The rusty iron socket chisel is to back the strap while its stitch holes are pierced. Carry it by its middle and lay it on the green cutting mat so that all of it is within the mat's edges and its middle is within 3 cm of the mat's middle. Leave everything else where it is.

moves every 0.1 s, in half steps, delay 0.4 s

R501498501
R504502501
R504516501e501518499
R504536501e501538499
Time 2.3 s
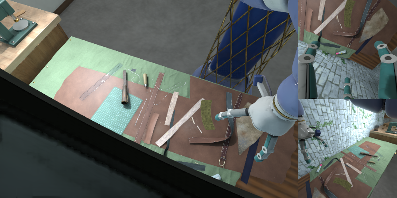C564 R566616281500600500591500459142t500418647i571541647m429541647e561554345

R503554500e503554500
R501562501e503562500
R501562501e503562500
R503560503e500562500
R504552501e501556499
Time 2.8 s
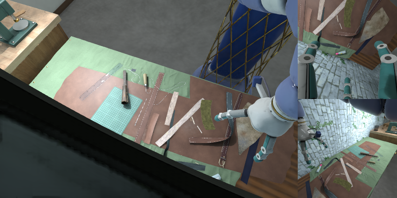C564 R566621281500600500591500459142t500418647i571541647m429541647e561558345

R504536501e500544497
hold
hold
hold
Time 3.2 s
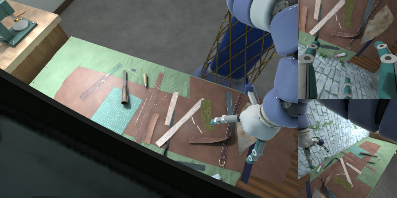C564 R566630281500600500591500459142t500418647i571541647m429541647e561568345

hold
Rt500500499i500500499m500500499
Ri491495503m509495503
Rt500501500i485491505m515491505
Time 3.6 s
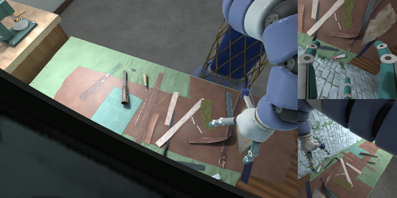C564 R566633281500600500591500459142t500418647i571541647m429541647e561571345

Rt500503500i485491504m515491504
Ri485491503m515491503
Rt500503500i484491502m516491502
Rt500505501i485491501m515491501
Rt500506501i485491500m515491500
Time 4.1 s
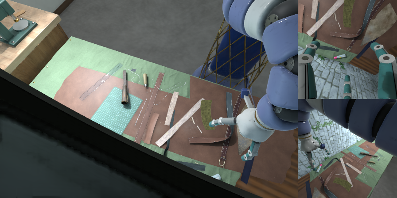C564 R567634281500600500591500459127t500420646i558533651m442533651e561571345

Rt500507501i485491499m515491499
Rt500508501i486492499m514492499
Rt500509500i487493499m513493499
Rt500509499i488494498m512494498
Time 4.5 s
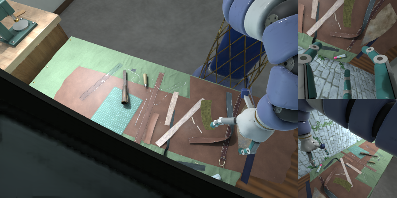C564 R567634281500600500591500459095t500426647i540523652m460523652e561571345

Rt500507499i488494498m512494498
Ri489494497m511494497
Ri490494498m510494498
Ri490494497m510494497
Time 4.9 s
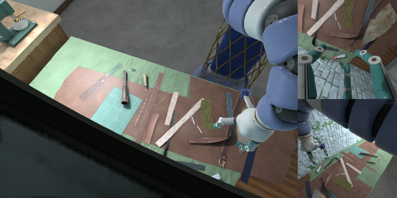C564 R567634281500600500591500459059t500438647i522513651m478513651e561571345

R504498501
hold
hold
R485502514497510495500
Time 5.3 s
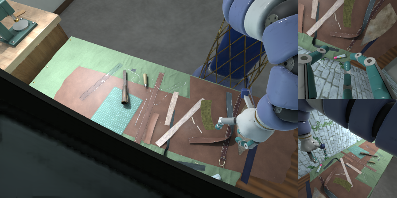C564 R567634281500600500591500459041t500440647i511507648m489507648e561571345

R468506527495520488500e434520538
R447510541492532482500
R436512551489538477500
R430514555489542474500
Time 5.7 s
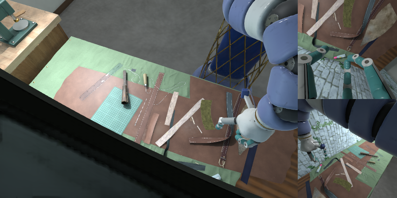C564 R567634281501600500591499458035t500440647i508504647m492504647e560571346

R427516558490544472500
R428516557490544472500
R425514557491546474500
R427514558490544475500
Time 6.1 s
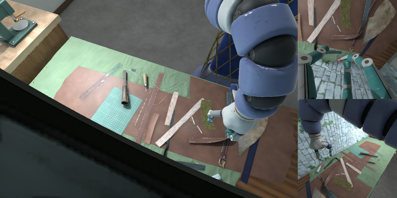C564 R558635287511599493581488443035t500440647i508504647m493504647e545575357

R426516560490546475500
R427518561490544475500
R427514558490544475500
R430514558492542476500
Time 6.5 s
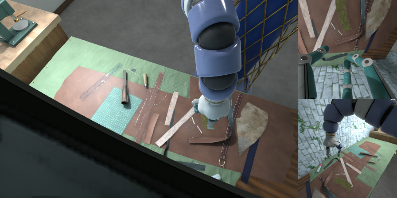C564 R546638296522596484562474426035t500440647i508504647m493504647e531578373

R431514557492542476500
R432516555492540479500
R434516556492540479500
R431514557492542479500
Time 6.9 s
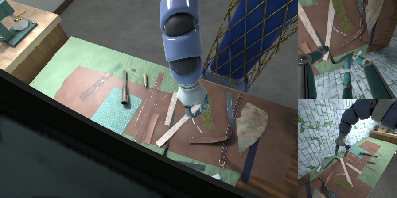C564 R534641305529592473538463415035t500440647i508504647m493504647e521581389

R430514558493542478500
R427516561493544478500
R424518564493544478500
R423518566493546478500
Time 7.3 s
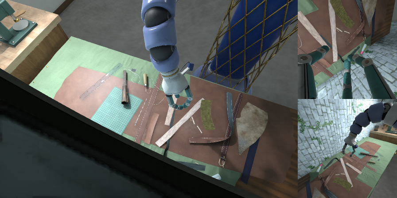C564 R523643313532587462513456411035t500440647i508504647m493504647e516585405

R422518567493546478500
R422518567493546478500
R420520566493546478500
R420520566493546478500
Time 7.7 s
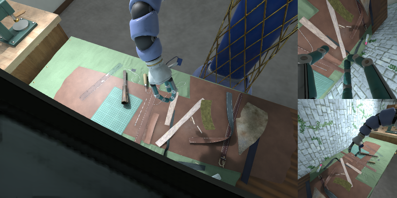C564 R509646324532580450482453414035t500440647i508504647m493504647e513589419

R419520567493546478500
R419520567494546476500
R418522569496546478500
R418524569496546478500
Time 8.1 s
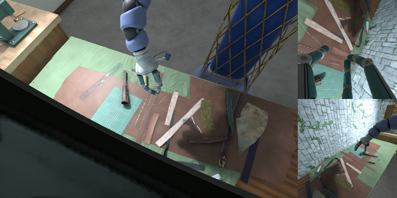C564 R497649333529575440458454422035t500440647i508504647m493504647e512594432

R418526569496546478500
R418528569496546478500
R418530566497546479500
R415532566497546479500
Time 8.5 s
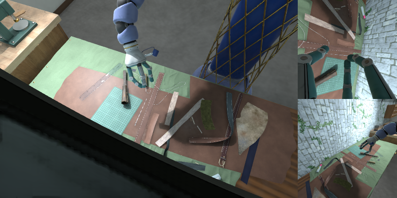C564 R482653345521569431432460439035t500440647i508504647m493504647e512598441

R415534563497546479500
R414538558497548479500
R415546553497548479500
R426552538499544480500
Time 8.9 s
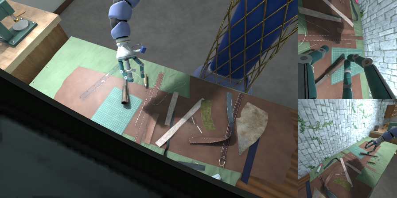C564 R470658354513566426416468456035t500440647i508504647m493504647e512603447

R446556519499538483500
R468550503501530487500
Re508534491
R496516499
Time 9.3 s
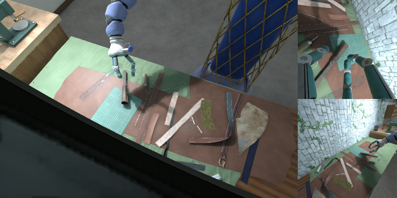C564 R456665363502563423404479480035t500440647i508504647m493504647e512607448

hold
hold
hold
R503496500
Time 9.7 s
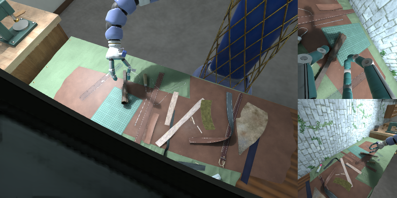C564 R451671363496564423402485492035t500440647i508504647m493504647e512611446

R504498498t500508500i496498500m504498500
R508512488
R514530478t500507500
R517546469t500505500
R518554465501500501500t500505500
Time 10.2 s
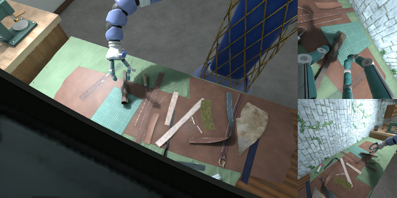C564 R451672363496564423402484492033t500442647i507504647m493504647e512612447

R515554468t500505500
R514550472t500505500
R507542483t500505500
R506532487t500505500
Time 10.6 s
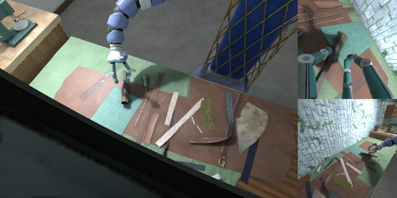C564 R452677360496563423402484492027t500450647i507503648m493503648e513616442

R504520490t500505500
R502514494t500505500
Rt500501499
R504502501t500506498i488494493m512494493
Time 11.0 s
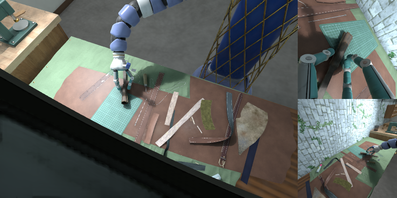C564 R454685356496564423402484492023t500456647i507503648m493503648e514619437

R506500502t500516496i478488485m522488485
Rt500524492i469484474m531484474
Rt500524492i469484473m531484473
hold
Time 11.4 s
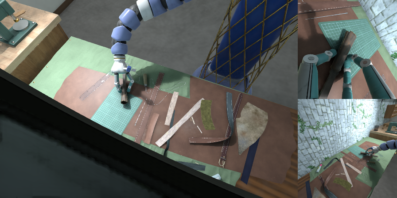C564 R454687354496564423402484492020t500460646i506503648m494503648e514620436

Ri469484474m531484474
hold
R503496500
hold
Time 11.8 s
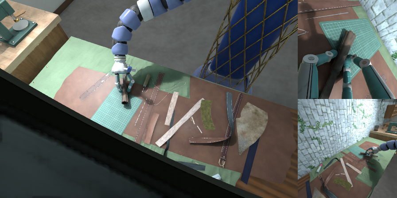C564 R455688354496564423402484492015t500463646i505501647m495501647e515620436

R503488500
R503478500
R501466499
R500458497
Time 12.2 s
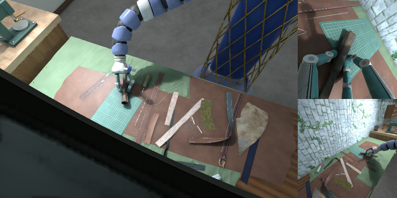C564 R455688354496564423402484492015t500463646i505501647m495501647e515620436

R498454493
R498454490
R496458486
R495462485
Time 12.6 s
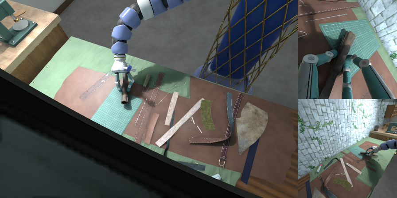C564 R455684354495564423402484492015t500463646i504501647m495501647e515619438

R495472488
hold
hold
hold
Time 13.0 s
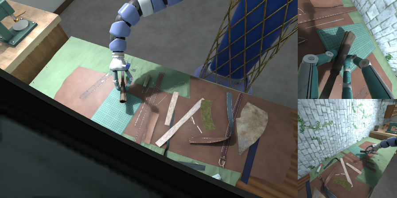C564 R454678352495564423402484492015t500463646i504501647m495501647e514616438

hold
hold
R496492483499510499500
R488490465497520500500
R481488440497532500500
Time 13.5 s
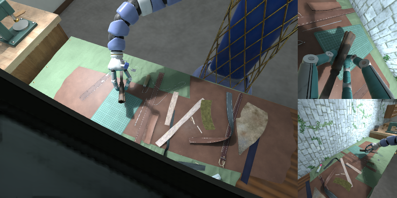C564 R453676351496564423402484492015t500463646i504501647m495501647e513615437

R476488425497540500500
R472488411497548500500
R470492407497552500500
R472498405497552500500e525508415
R472506411497550500500
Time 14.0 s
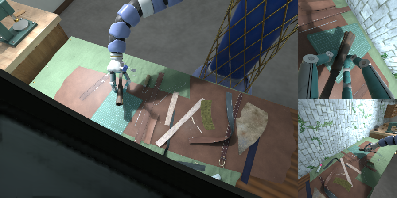C564 R450675343485563424402484506015t500463646i504501647m494501648e515616433

R475514419496546502500e528516402
R482526430496542502500
R487532448497532500500
R491536465499524501500
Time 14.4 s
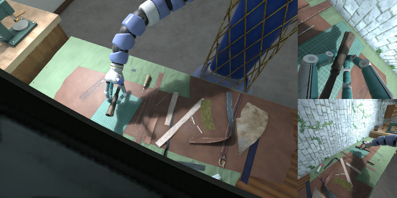C564 R444675331467563429406484530015t500463646i504501647m494501648e518616420

R496540483
R501534490
R501530499500504500500
R504524501
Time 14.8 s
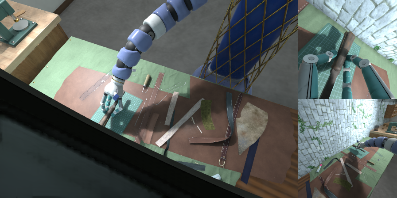C564 R440681319453562437415486550015t500463646i504501647m494501648e522618406

hold
hold
R504498501
hold
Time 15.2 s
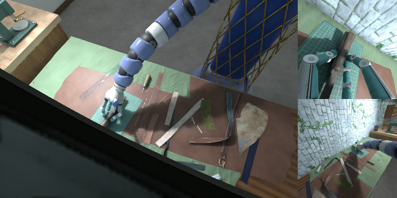C564 R439686318451561438416485553015t500463646i504501647m494501648e524621401

hold
R503496500t500488500i504503500m498503499
Rt500482499i506505500
Rt500482499m499503499
